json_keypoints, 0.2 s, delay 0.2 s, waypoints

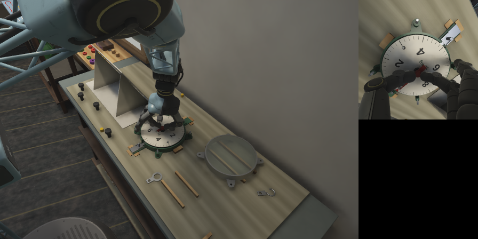R 632 -29 57, -6 8 -100, -66 75 10, 9, tips 0 -18 157, 30 95 176, 0 14 159, -30 95 176. Camera 268 -573 722, 46 56 -69, 78 -63 1
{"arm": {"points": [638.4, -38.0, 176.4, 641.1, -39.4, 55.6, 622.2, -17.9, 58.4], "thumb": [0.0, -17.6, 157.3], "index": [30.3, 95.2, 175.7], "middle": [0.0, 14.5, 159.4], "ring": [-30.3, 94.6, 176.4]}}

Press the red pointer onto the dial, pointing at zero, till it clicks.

{"arm": {"points": [639.6, -38.1, 177.9, 638.2, -35.9, 57.5, 625.1, -20.9, 59.6], "thumb": [0.0, -1.8, 148.5], "index": [30.3, 94.8, 175.9], "middle": [0.0, -11.4, 143.3], "ring": [-30.3, 94.8, 176.5]}}
